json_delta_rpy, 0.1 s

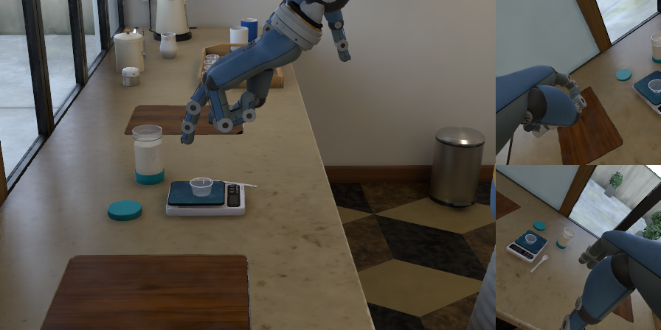R 616 -281 304, 0 0 -100, 100 0 0, 154, tips 26 -17 196, 37 167 199, 7 168 200, -22 168 194. L 790 239 269, -1 0 -100, -100 3 1, 0, tips 56 -124 151, 50 -176 193, 9 -64 103, -18 -60 95. Camera 804 1406 717, -2 -92 -39, -100 2 0

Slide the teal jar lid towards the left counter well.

{"right": {"position": {"x": 0.0, "y": -0.1, "z": 0.0}}, "left": {"position": {"x": 13.1, "y": -13.7, "z": -13.5}, "rotation": {"roll": 0.1, "pitch": -0.4, "yaw": -1.1}}}
